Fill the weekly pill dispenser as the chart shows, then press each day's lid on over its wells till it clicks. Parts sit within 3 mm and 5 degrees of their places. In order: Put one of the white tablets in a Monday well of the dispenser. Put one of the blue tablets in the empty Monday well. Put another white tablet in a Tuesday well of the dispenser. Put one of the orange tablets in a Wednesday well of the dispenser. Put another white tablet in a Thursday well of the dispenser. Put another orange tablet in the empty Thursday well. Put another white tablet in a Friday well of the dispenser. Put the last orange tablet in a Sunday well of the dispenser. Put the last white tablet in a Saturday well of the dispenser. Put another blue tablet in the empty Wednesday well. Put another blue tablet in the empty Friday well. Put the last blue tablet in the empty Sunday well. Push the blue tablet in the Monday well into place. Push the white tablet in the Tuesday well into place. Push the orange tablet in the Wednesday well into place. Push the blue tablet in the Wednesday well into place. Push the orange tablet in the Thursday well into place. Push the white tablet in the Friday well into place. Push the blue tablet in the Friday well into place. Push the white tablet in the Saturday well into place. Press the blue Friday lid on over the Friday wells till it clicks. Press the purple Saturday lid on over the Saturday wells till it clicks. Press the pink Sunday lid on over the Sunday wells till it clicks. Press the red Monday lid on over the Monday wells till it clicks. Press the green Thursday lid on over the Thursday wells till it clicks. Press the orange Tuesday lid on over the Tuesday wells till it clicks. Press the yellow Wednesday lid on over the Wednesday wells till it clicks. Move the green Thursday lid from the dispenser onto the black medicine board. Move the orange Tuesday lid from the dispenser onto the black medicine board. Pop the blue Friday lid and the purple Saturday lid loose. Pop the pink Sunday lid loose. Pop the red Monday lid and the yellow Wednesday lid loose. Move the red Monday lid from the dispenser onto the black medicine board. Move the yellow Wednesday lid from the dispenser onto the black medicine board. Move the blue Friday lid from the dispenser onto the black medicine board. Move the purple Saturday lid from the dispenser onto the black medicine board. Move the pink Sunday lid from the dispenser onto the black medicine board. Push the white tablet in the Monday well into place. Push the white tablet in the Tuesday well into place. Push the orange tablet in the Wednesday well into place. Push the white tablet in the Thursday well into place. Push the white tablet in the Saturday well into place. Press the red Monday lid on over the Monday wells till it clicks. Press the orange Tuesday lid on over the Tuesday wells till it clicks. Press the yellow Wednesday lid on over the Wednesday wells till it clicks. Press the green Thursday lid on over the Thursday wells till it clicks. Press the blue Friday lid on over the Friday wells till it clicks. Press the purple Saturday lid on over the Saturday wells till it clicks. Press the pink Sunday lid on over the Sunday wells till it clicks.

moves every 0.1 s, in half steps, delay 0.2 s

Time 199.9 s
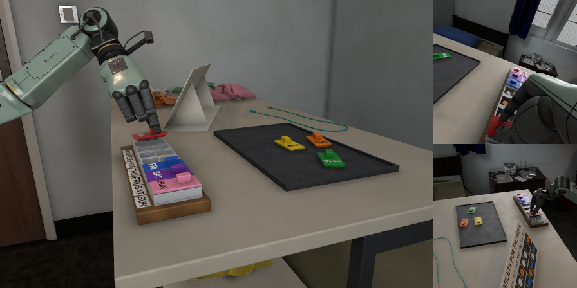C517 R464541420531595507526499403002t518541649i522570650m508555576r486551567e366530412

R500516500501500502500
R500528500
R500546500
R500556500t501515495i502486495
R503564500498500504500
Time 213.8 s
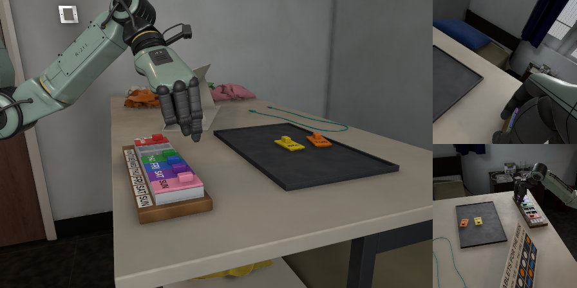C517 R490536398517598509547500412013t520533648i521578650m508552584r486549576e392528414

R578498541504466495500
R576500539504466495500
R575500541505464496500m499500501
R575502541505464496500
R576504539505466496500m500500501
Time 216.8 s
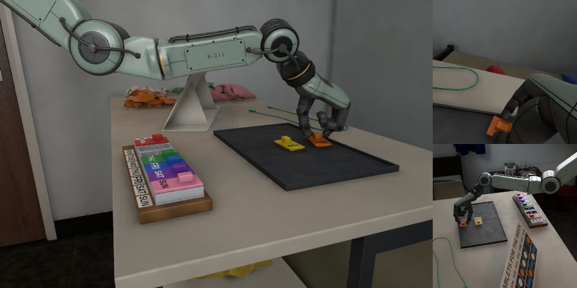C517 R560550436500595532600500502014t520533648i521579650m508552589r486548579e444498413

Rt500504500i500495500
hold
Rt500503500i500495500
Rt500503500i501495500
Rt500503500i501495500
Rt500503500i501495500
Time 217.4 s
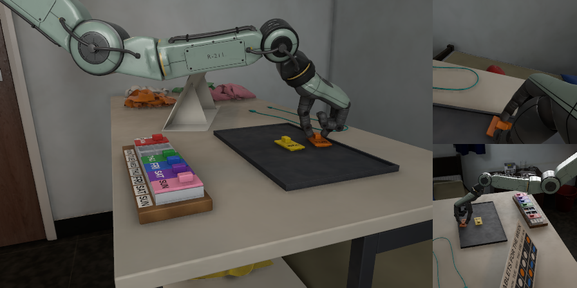C517 R560550436500595532600500502005t520538648i521572650m508552589r486548579e444498413

Rt499503500i500495500
Rt499500500i500498499
Rt500506498i501493497m500500498r500500499
Rt501512496i502488495m500499496r500500496
Rt502515495i502486495
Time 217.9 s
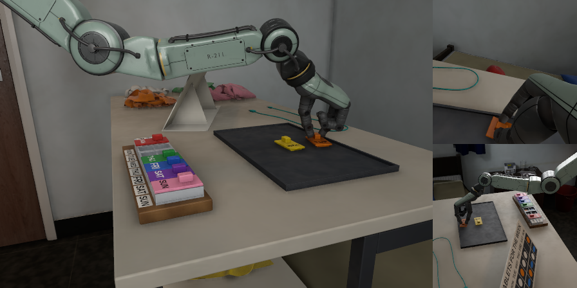C517 R560549436500595532600500502003t519539649i522569650m508552589r486548579e444498413

R500496500m500500496r500500496
R500486500t502514496m500500496r500500497
R492476499500504500500m500500496r500500497
R471474492500512500500m500500496r500501497
R452478487501518502500
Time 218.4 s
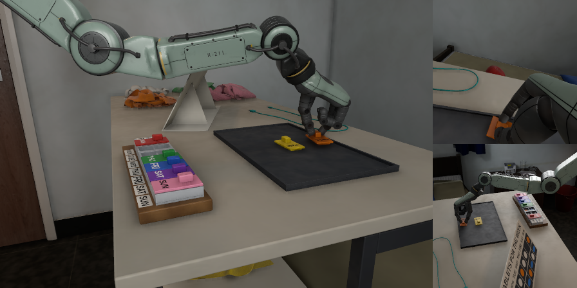C517 R559547436500595532600500501000t519540648i522568650m508552583r486548573e443499413

R441480483501524502500m500500496r500501497
R435482482500526500500
R430486481500526500500m500501497r500501497
R422486477500530503500
R412486475500534503500
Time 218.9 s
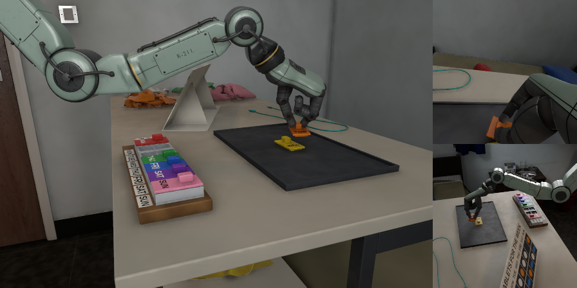C517 R543541431508594532598499479001t519540648i522568650m508552578r486550569e426513414

R406486474498536501500m500501499r500502499
R406488474498536501500
R406488474501536502500
R406490474501536502500
R406492474500534503500
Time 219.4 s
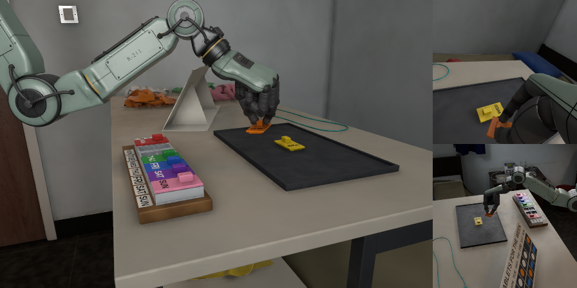C517 R518537424518594528585499447001t519541648i522568650m508554576r486552567e404524415

R405494475500534503500
R405494475500536503500
R406496474500536503500
R406498474500536503500
R406500474500536503500
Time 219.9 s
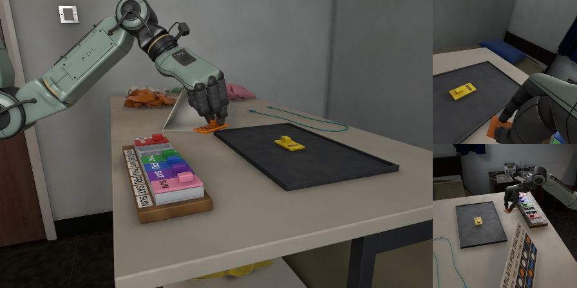C517 R490535416527594520560500420001t519541648i522568650m508554576r486552567e384529415

R412504475498534501500
R422506477498530501500
R439510484500524503500
R461512489500518503500
R481508495
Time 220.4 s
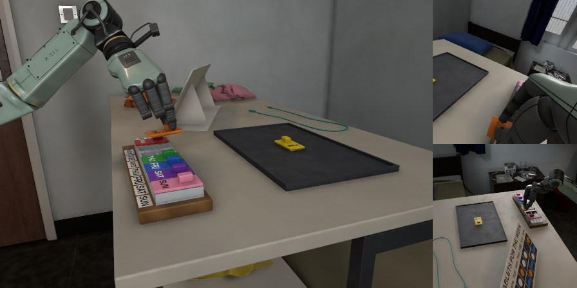C517 R470536411532594512537499407001t519541648i522568650m508554576r486552567e367530413

hold
hold
R500504500500502503500
R501516502500512503500
R502526503500520503500
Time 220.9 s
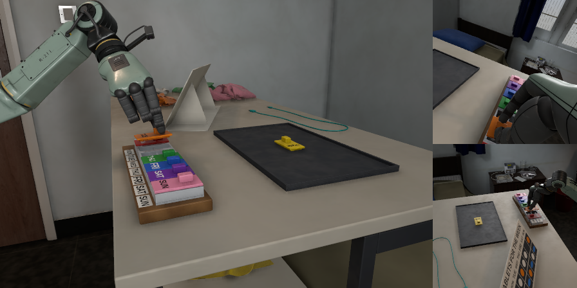C517 R468537410531595510533500405001t519541648i522568650m508554576r486552567e366530412

R502522503
R501516502500504500500
R498514501
R498514501
R500526500t503514496
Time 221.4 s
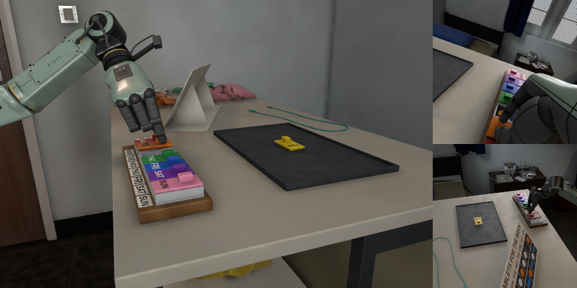C517 R468543410531595507524500403001t519541648i522568650m508554576r486552567e367530412

R500544500
R500556500t501513496
R501564502
R501564502
R501562502
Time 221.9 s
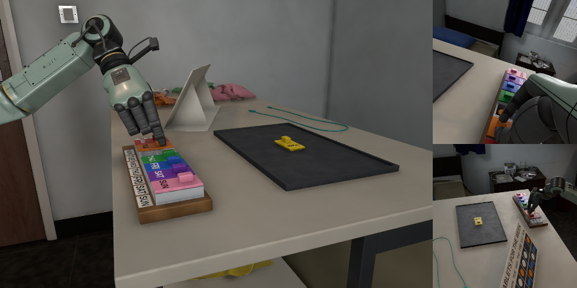C517 R468543410534594508524500403001t520541647i522568650m508554576r486552567e365530412

R508504501500500503500
hold
R506506501499500498500
R497506500
hold
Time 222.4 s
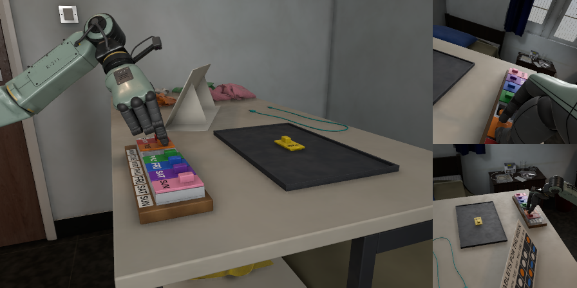C517 R469543410533594509524501403001t519541648i522568650m508554576r486552567e366531412

R502504499
hold
R500500500
Rt501510497i502488496
R500502500t500504499i501495499
Rt500499500i500501500
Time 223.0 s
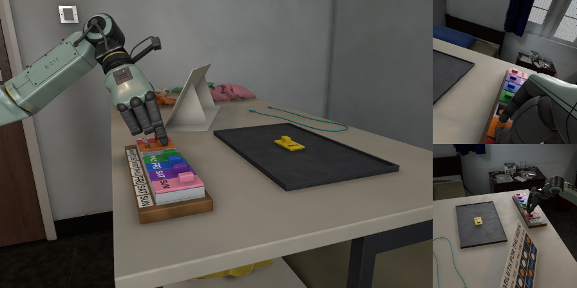C517 R469543410533594509524500403002t519540648i522569650m508554576r486552567e366530412

R500504500
R500502500t500499500
R500492500t500499500i500501500
R503482500t500497500i500503500
R519476505500486500500t500493500i499508499m500500502r500499503
R540478509498472501500t500494501i499508500m500501505r500498506
R553482512498466504500t500497501m500499505r500499506
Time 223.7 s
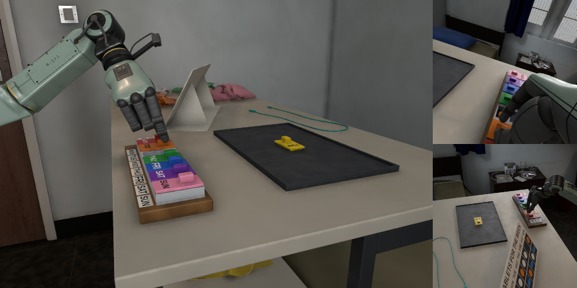C517 R471540411533594510528500404008t519537648i522573650m508554576r486552568e368530413

R555490515498464504500m500499508r500499506
R555492515498462501500m500499505r500499506
R557494514498462501500m499501504r500498505
R557496514497464502500m499500503
R557496514497464502500m500500503
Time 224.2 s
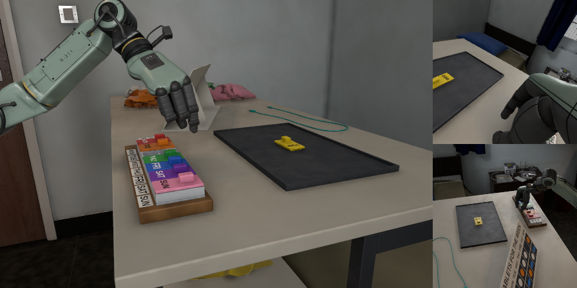C517 R486537415524595518559500419014t519533649i521579650m508553585r486549578e379530415

R556498517498464501500r500500501
R556498517498464501500m500500502
R555500515497464500500
R557500514497464500500
R558502516497462502500
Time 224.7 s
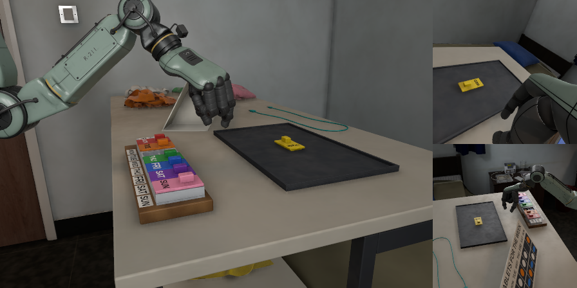C517 R501536419515596522583500444013t519533649i521579650m508553589r486549580e392528415

R556502517496462501500
R556502517497464500500
R555502518497464500500
R556504517497464500500
R556506517497464500500
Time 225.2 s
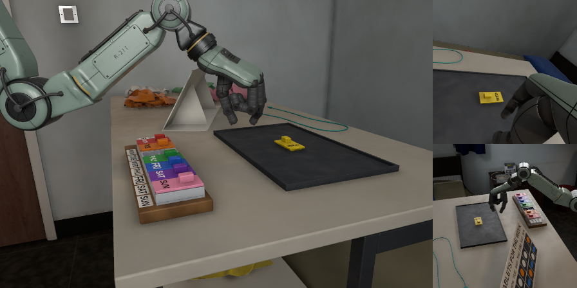C517 R516537424505597522597500477013t519533649i521579650m508553589r486549580e407523413

R556506517497464500500
R556508517496464498500
R555510518496464498500
R552512518498464497500
R547514514499468498500
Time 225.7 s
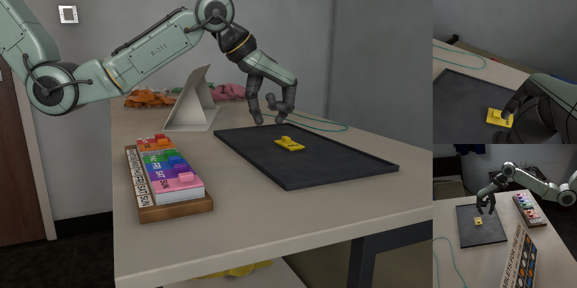C517 R533539428497598518599500516013t519533649i521579650m508553589r486549580e423515411

R540514512499474498500
R522510508499484498500
hold
hold
hold
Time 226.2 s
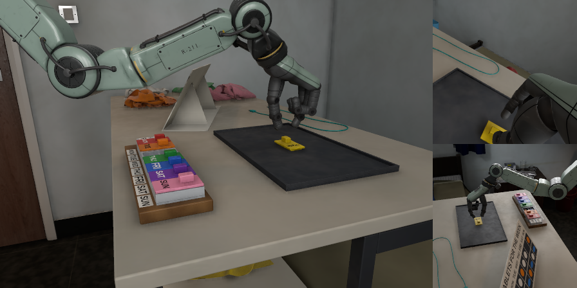C517 R540542430495599516595500532013t519533649i521579650m508553589r486549580e432508410

R501516502
R501532502
R498536501
R500528500
R500518500
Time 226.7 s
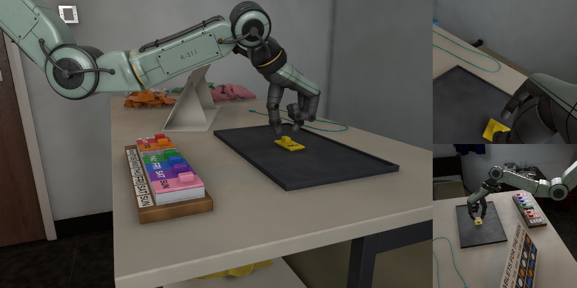C517 R540547431495598517595500532013t519533649i521579650m508553589r486549580e431509410

R500510500
hold
hold
R500500500
hold
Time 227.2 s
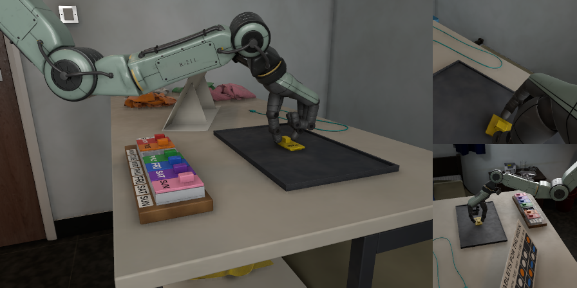C517 R540550431495599517595499531013t519534649i521579650m508553589r486549580e431510410

Rt500502500i499499500
Rt500505500i500496500
Rt500505500i500495500
Rt500505500i500495500
Rt500505500i500495500
Rt500501500i500499500
Rt501506498i501493498m500500499r500500499
Rt501512496i502488496m500500496r500500496
